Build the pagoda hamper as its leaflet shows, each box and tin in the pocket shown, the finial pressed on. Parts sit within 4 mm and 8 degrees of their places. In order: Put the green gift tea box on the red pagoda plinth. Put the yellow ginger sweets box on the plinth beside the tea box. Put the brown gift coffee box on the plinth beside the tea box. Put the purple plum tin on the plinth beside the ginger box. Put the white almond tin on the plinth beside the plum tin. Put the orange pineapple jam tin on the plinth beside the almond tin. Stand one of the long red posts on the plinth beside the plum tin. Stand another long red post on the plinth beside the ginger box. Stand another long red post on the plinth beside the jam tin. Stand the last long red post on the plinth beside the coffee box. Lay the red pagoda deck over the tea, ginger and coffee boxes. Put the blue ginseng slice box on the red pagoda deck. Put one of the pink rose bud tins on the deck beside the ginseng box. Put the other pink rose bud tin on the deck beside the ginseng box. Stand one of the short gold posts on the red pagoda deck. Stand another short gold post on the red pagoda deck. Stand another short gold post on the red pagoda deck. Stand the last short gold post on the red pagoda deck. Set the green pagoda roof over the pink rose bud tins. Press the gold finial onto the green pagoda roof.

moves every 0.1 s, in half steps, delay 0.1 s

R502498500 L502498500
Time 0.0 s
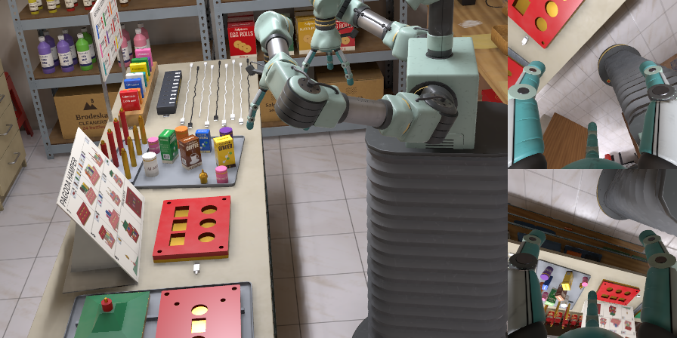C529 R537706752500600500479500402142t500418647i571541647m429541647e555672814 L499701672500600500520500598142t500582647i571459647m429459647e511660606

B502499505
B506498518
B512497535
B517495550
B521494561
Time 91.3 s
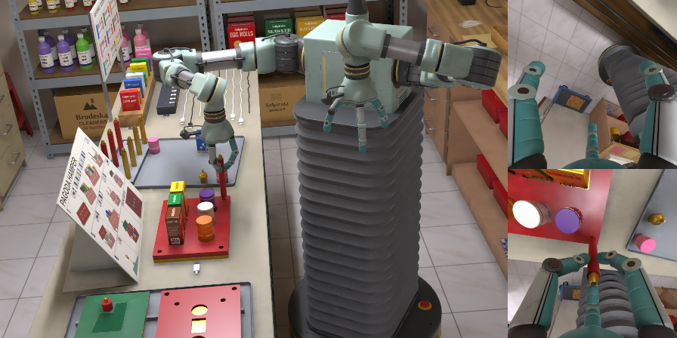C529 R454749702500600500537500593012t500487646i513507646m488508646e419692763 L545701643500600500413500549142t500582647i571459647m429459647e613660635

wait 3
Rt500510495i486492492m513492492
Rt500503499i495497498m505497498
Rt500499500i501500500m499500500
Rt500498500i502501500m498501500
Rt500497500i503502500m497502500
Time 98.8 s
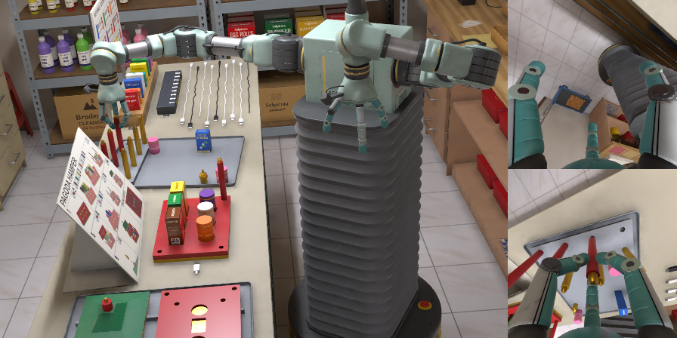C529 R365748788500600500578500562012t500487645i512507646m487507645e430694817 L545701643500600500413500549142t500582647i571459647m429459647e613660635

R537378474
R558396455
R581430438
R596468417
R603494399
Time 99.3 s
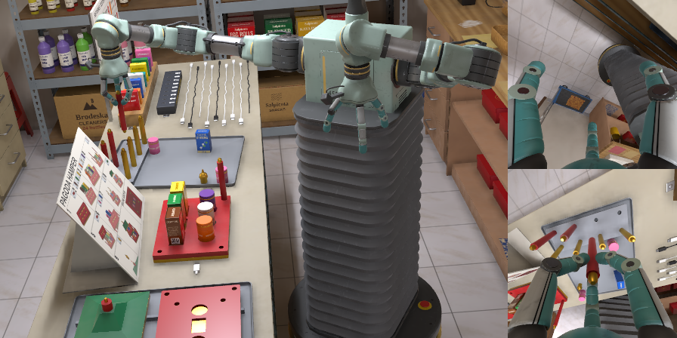C529 R374725781499600499578501562012t500487645i512507646m487507645e430691817 L545701643500600500413500549142t500582647i571459647m429459647e613660635

R599506379
R588512368
R578512358
R571512355
R565512353e466482403
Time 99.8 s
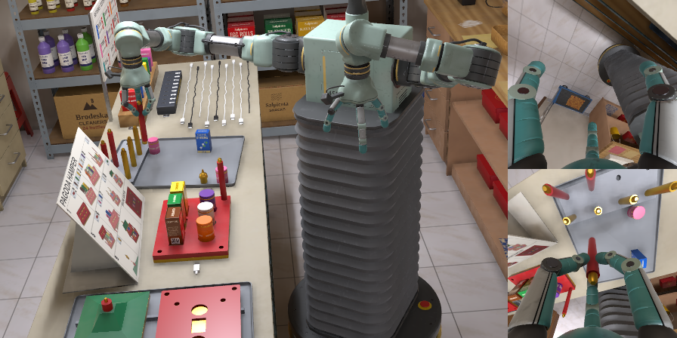C529 R394726755499600500578501562012t500487645i512507646m487507645e428691812 L545701643500600500413500549142t500582647i571459647m429459647e613660635

R561512353e465482389
R557510353e471482383
R555510353e476490375
R552510363e482500375
R545510384e491502390
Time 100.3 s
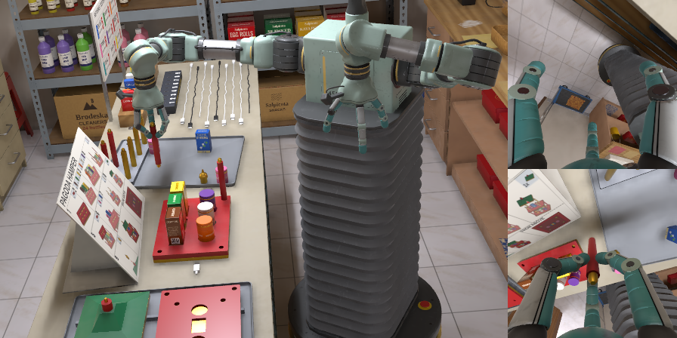C529 R407729721500600500578500562012t500487645i512507646m487507645e420687788 L545701643500600500413500549142t500582647i571459647m429459647e613660635

R534522414
R522540451
R511544479
R506536496
R502520502
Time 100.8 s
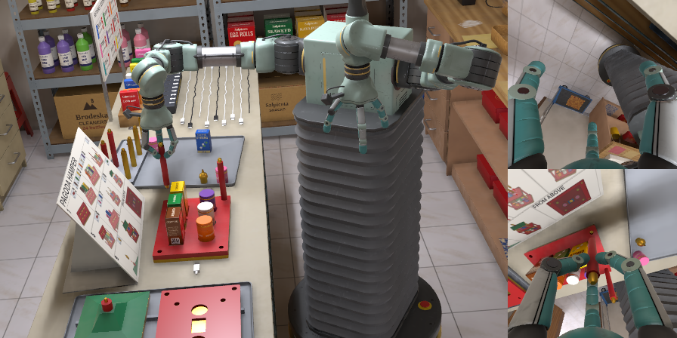C529 R414736702500600500578500562012t500487645i512507646m487507645e419690772 L545701643500600500413500549142t500582647i571459647m429459647e613660635

R502508502
hold
hold
hold
hold
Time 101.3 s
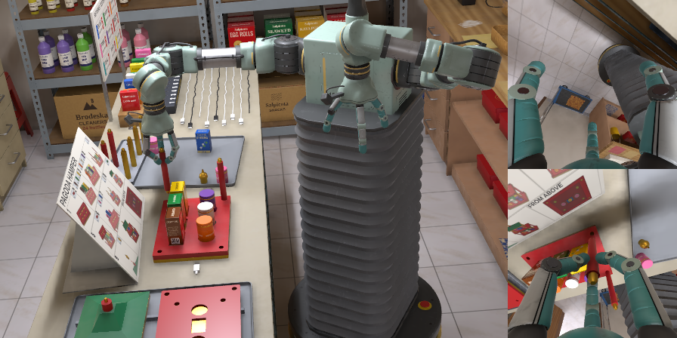C529 R414740702500600500578500562012t500487645i512507646m487507645e419691772 L545701643500600500413500549142t500582647i571459647m429459647e613660635

R500510502
R498526502
R498538502
R500540502
R502532502
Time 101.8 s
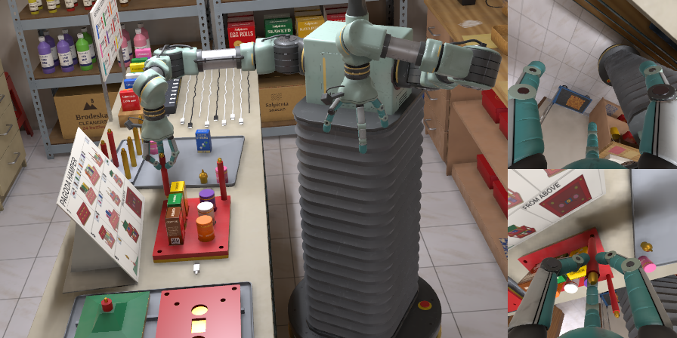C529 R413745703500600500578500562012t500487645i512507646m487507645e419693773 L545701643500600500413500549142t500582647i571459647m429459647e613660635

R502524502t500512494i482490488
R502520502
R502518500
hold
hold
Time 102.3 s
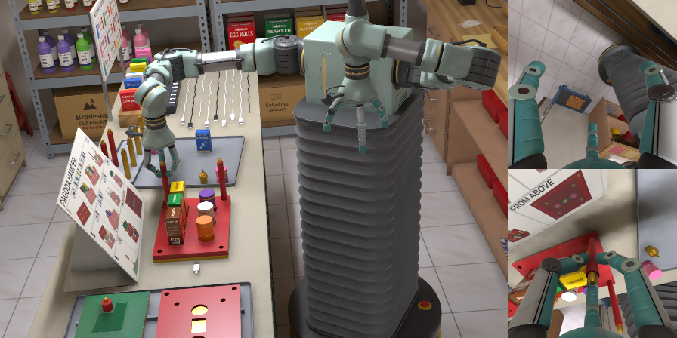C529 R413751703500600500578500562012t500487646i512507646m487507645e419697773 L545701643500600500413500549142t500582647i571459647m429459647e613660635

hold
R504496502
hold
Rt500509496i486493492m513493493
Rt500503499i495497498m505498498
Rt500499500i501500500m499500500
Rt500498500i502501500m498501500
Rt500497500i502502500m498501500
Rt500496500i503502500m497502500
Rt500495500i504502500m496503500
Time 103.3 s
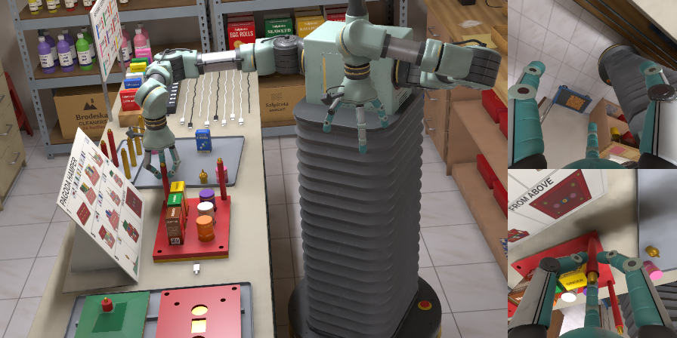C529 R413751703500600500578500562017t500484646i514508646m485508646e419697773 L545701643500600500413500549142t500582647i571459647m429459647e613660635

Ri504502500m498502500
hold
Rt500499500m499500500
R502494500
R502474500
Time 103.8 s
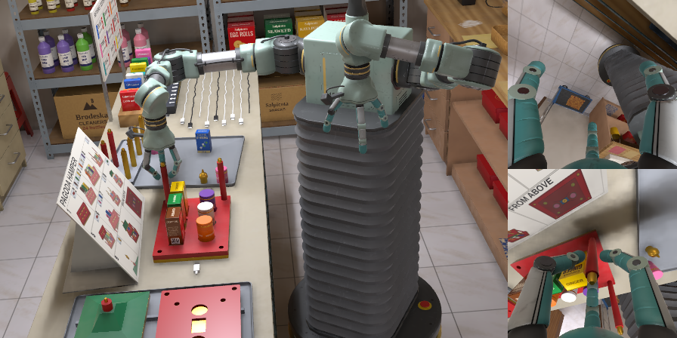C529 R413751703500600500578500562027t500479646i519511646m481511646e419697773 L545701643500600500413500549142t500582647i571459647m429459647e613660635

R502448502
R502410504
R498382508
R487370521
R474380539
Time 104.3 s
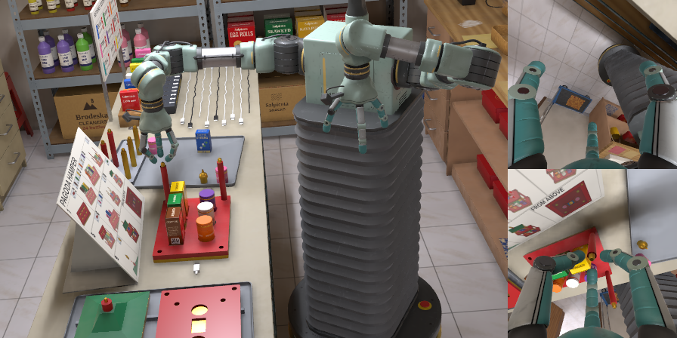C529 R412735703500600499578501562027t500478646i519511646m481510646e419691773 L545701643500600500413500549142t500582647i571459647m429459647e613660635

R455410566
R440442587
R425480606
R417506616
R414522622
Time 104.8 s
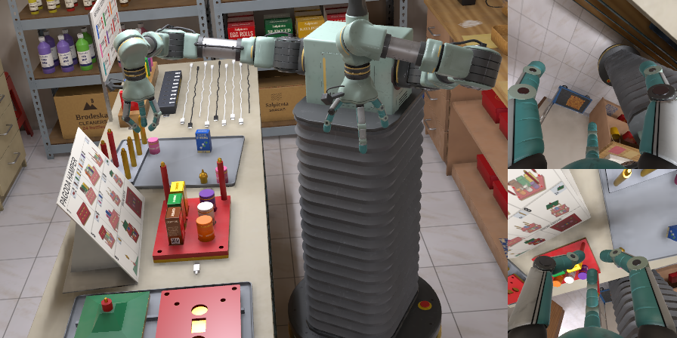C529 R399720721500600499578500562027t500478646i519511646m481510646e420682783 L545701643500600500413500549142t500582647i571459647m429459647e613660635

R412528622
R412528622
R412530622
R413528620
R415528618
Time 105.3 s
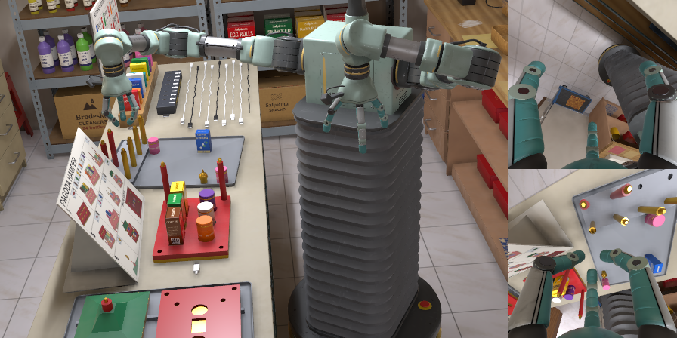C529 R379727748500600499578500562027t500478646i519511646m481510646e423687799 L545701643500600500413500549142t500582647i571459647m429459647e613660635

R425526606
R438526589
R461532558
R481534531
R494526510
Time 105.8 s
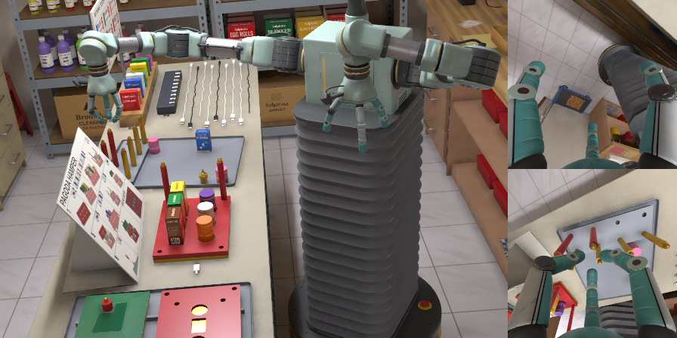C529 R364735768500600499578500562027t500478646i519511646m481510646e424689803 L545700643500600500413500549142t500582647i571459647m429459647e613660635

hold
hold
hold
R502518502
R502542500
R502560500
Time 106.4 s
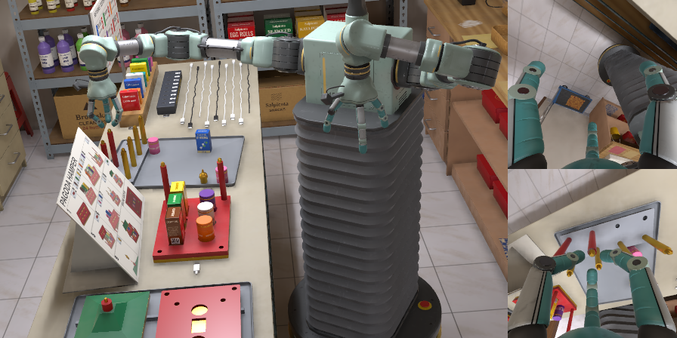C529 R363738769500600500578500562027t500478646i519511646m481510646e424690804 L545701643500600500413500549142t500582647i571459647m429459647e613660635

R502560500
R502550500
R504536502
R504518500
R504506502
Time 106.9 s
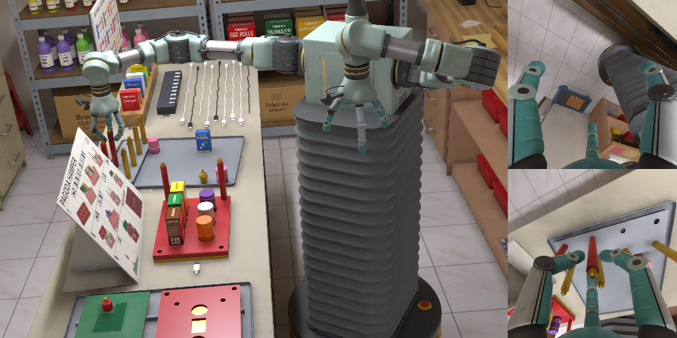C529 R363751769500600500578500562027t500478646i519511646m481510646e424693804 L545701643500600500413500549142t500582647i571459647m429459647e613660635

hold
hold
hold
Rt500504500i496498500m503499500
hold
Rt500504500i496498500m503499500
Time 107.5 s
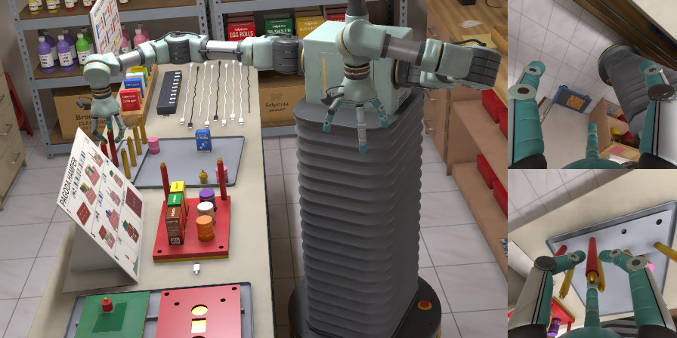C529 R363752769500600500578500562024t500481646i517510647m482510646e424693805 L545701643500600500413500549142t500582647i571459647m429459647e613660635

Rt500504500i496498500m503498500
Rt500504500i496498500m503498500
Rt500504500i496498500m503498500
Rt500499500i499499500m500501500
Rt500505498i493495496m507496497
Rt500511494i486492491m514492492
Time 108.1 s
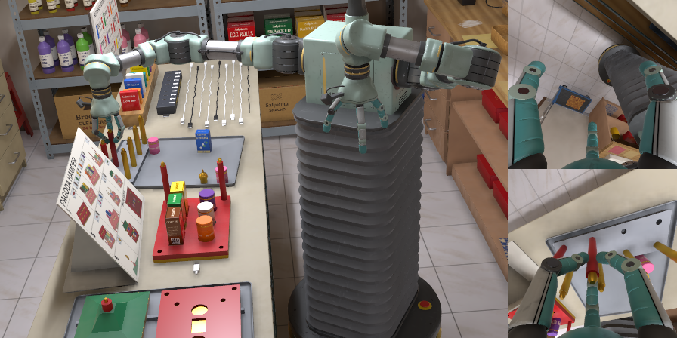C529 R363752769500600500578500562016t500485647i513508647m485509647e424693805 L545701643500600500413500549142t500582647i571459647m429459647e613660635

Ri487493492m513492493
R504486500t500509495
R504468500i488493493
R508444496t500509496
R518426489m513493493
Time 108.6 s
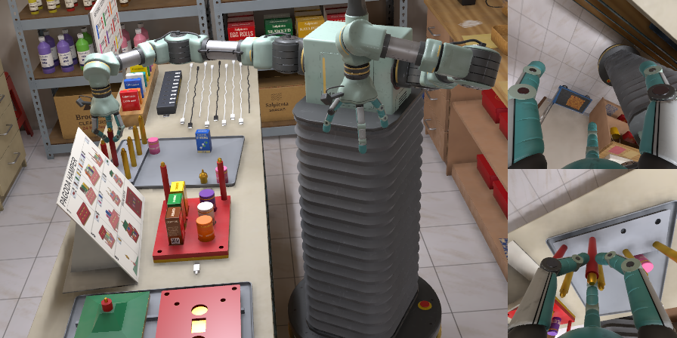C529 R363751769500600500578500562013t500486646i512507646m486508646e424693805 L545701643500600500413500549142t500582647i571459647m429459647e613660635

R539426474t500510495i487492492
R568444455m514492492
R595464434t500512494i485491491m515491491
R614478419t500513493i483490489m517490489
R624484410
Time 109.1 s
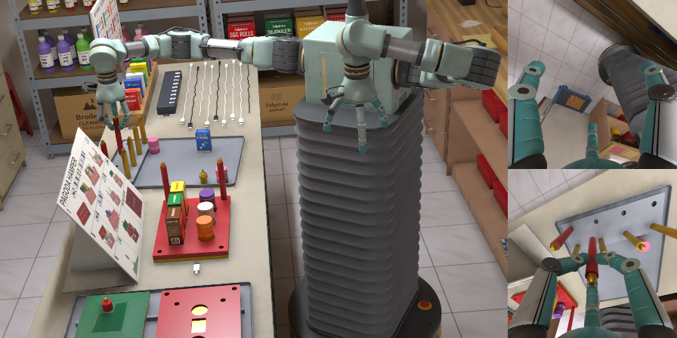C529 R373738761499600500578501562012t500486646i512507646m486508646e426692808 L545701643500600500413500549142t500582647i571459647m429459647e613660635

R628486408i484491490m517490490
R628486406
R626486404e486484455
R622486400e481476439
R617484394e476476419
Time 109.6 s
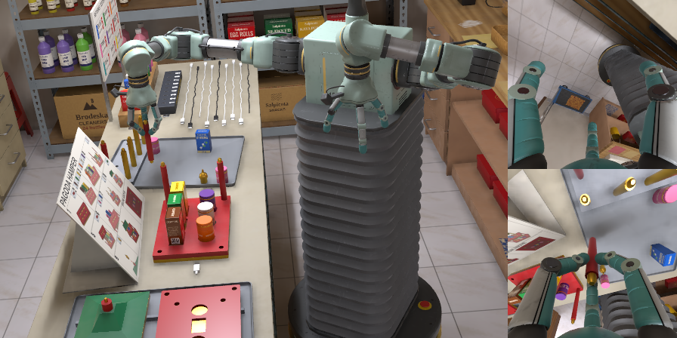C529 R400735740499600500578501562012t500486646i511507646m486507645e425691805 L545701643500600500413500549142t500582647i571459647m429459647e613660635

R611484389e476478403
R605486383e479476385
R596486377500500498500e482480373
R588486374e490482364
R582484368
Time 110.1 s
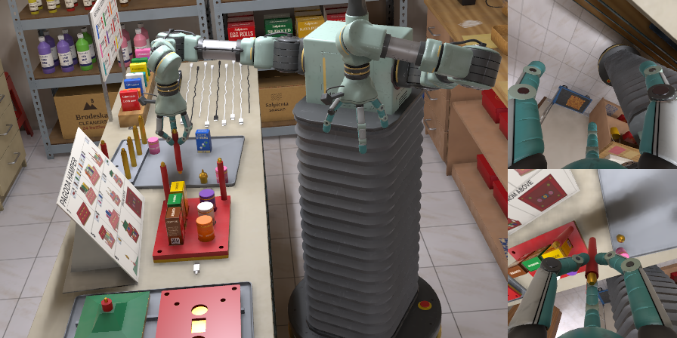C529 R424732715499600500578500562012t500486646i511507646m486507645e420686784 L545701643500600500413500549142t500582647i571459647m429459647e613660635

R574486364
R568484361
R560484359
R555486357
R551486355
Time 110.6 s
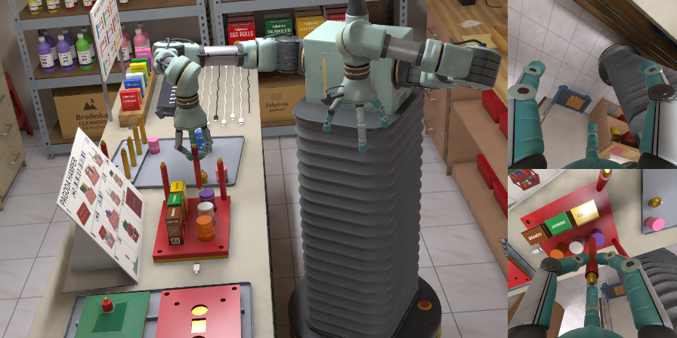C529 R440729684500600501578499562012t500486646i511507646m486507645e423682750 L545701643500600500413500549142t500582647i571459647m429459647e613660635

R549486356
R548486360
R544496374 L502498502
R535514398
R525538431
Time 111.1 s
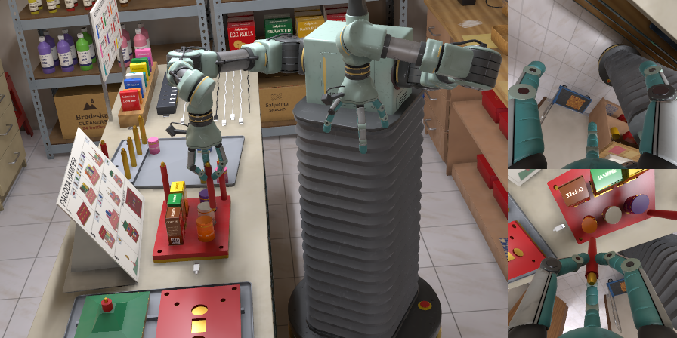C529 R451727651500600501578499562012t500486646i511507646m486507645e438678719 L546701643500600500413500549142t500582647i571459647m429459647e613660635

R512558465
R503558488
R498544500
R498522502
hold
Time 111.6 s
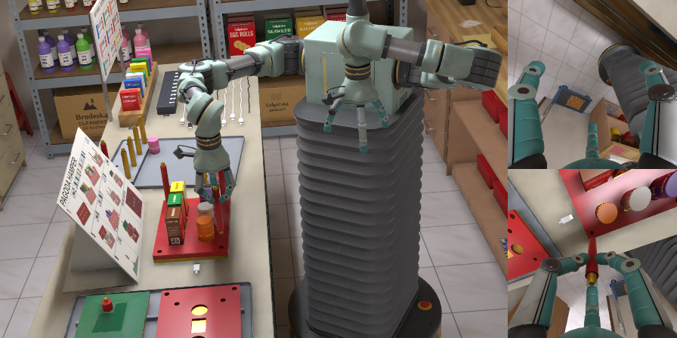C529 R454738641500600501578500562012t500486646i511507646m486507645e444685711 L546701643500600500413500549142t500582647i571459647m429459647e613660635

hold
hold
hold
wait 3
R500498506
hold
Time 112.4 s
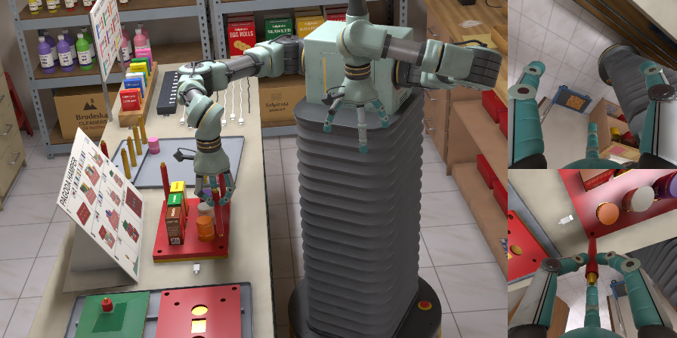C529 R454739641500600500578500562012t500486646i511507646m486507645e444685711 L546701643500600500413500549142t500582647i571459647m429459647e613660635

hold
R500498504
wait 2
R498512502
R496528502
R496540502
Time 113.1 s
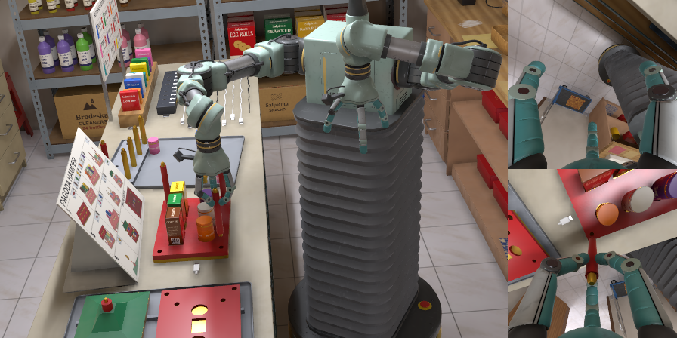C529 R454740641500600500578500562012t500486646i511507646m486507645e443686711 L546701643500600500413500549142t500582647i571459647m429459647e613660635

R498540502
R500534502
R500526504
R500520504
R502518504
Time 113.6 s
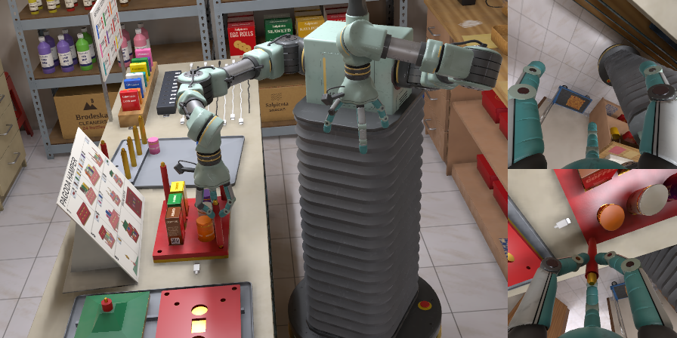C529 R453749641500600500578500562012t500486646i511507646m486507645e443691711 L546701643500600500413500549142t500582647i571459647m429459647e613660635

hold
hold
R500500502
hold
hold
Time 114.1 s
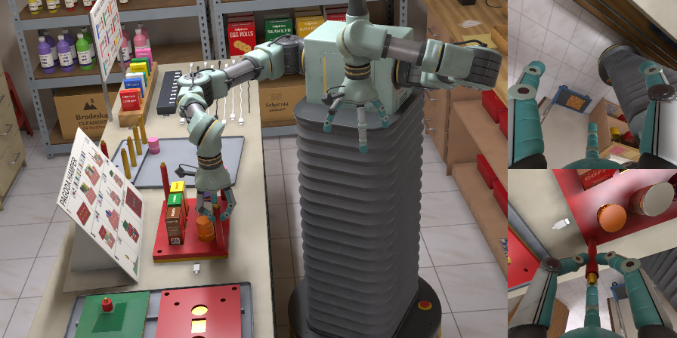C529 R453751641500600500578500562012t500487645i511507646m486507645e443693711 L546701643500600500413500549142t500582647i571459647m429459647e613660635

Rt500510495i488493493m513492492
Rt500503499i496497498m505497498
Rt500499500i501500500m499500500
Rt500498500i502501500m498501500
Rt500497500i502502500m497502500
Rt500496500i503502500m497502500
hold
Rt500497500i504502500
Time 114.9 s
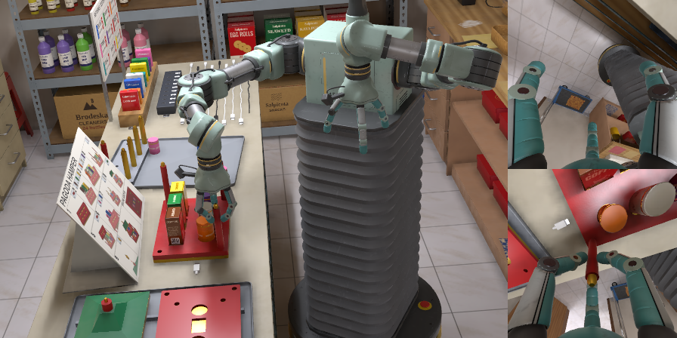C529 R453752641500600500578500562020t500482646i514508646m483509646e443693711 L546701643500600500413500549142t500582647i571459647m429459647e613660635

R502492504t500498500
R500472504t500498501m499501501
R500446504i502501501
R498408504
R496382508
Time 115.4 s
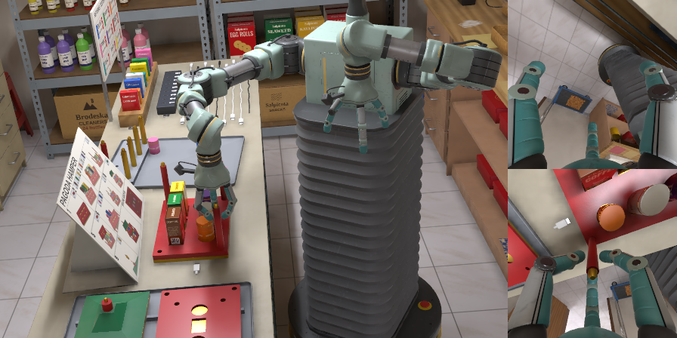C529 R453748641500600500578500562027t500479647i518511646m481511647e443690711 L546701643500600500413500549142t500582647i571459647m429459647e613660635

R483370523
R470378541
R445404567
R430434587
R411472606e438496595
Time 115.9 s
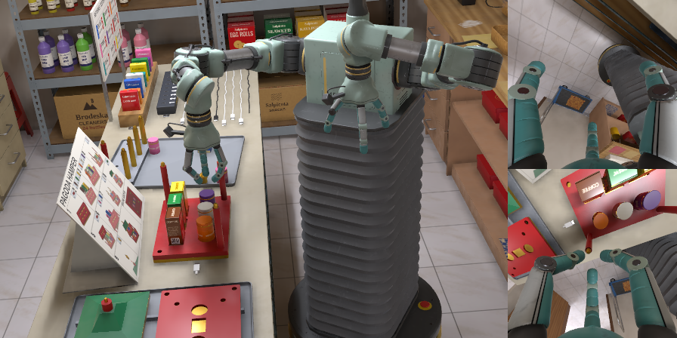C529 R448722647500600500578500562028t500478647i519511647m481511647e441674717 L546701643500600500413500549142t500582647i571459647m429459647e613660635

R403496617
R399512621
R399516621
R401516621
R401516621
